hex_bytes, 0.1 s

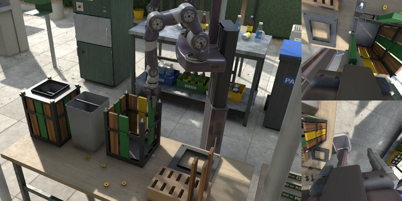R 22 705 2002, 0 100 0, -1 0 100, 94. L 26 924 1497, 0 100 0, -90 1 44, 20. Base. Camera 1323, 1 51 86, 100 -2 0

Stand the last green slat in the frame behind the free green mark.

8008008008008008000008007FF8C4800800800FF2800800800
